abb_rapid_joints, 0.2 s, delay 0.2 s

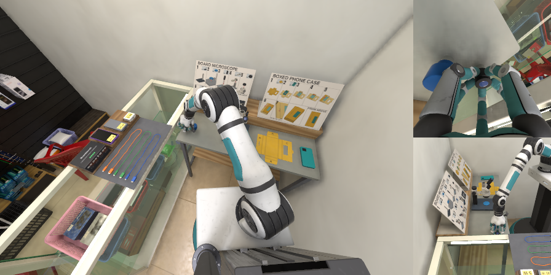R joints -23 55 81 20 32 -53, 671 305 45, 15 25 -96, 48 83 29, 30, tips 0 -21 147, 21 -6 147, 14 20 147, -14 20 146, -21 -6 147. Torso joints 762. Base. Camera 15 185 847, 57 -3 -82, -5 -100 0
MoveAbsJ [-22.8,54.9,80.9,19.5,31.9,-53.0], vmax, fine, tool0;
g_MoveTo 30.5;
Set_thumb [0.0,-21.3,146.7];
Set_index [20.5,-6.5,147.3];
Set_middle [14.1,19.7,146.7];
Set_ring [-14.3,19.6,146.4];
Set_little [-20.5,-6.4,147.2];
Set_torso [761.7];
Set_base [0.0,0.0,0.0];

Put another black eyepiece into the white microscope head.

MoveAbsJ [-22.7,51.0,82.3,18.3,34.3,-51.6], vmax, fine, tool0;
g_MoveTo 11.8;
Set_thumb [0.0,3.2,133.0];
Set_index [-8.0,2.8,127.6];
Set_middle [-4.9,-7.2,126.7];
Set_ring [4.3,-5.3,128.1];
Set_little [10.2,3.8,126.0];
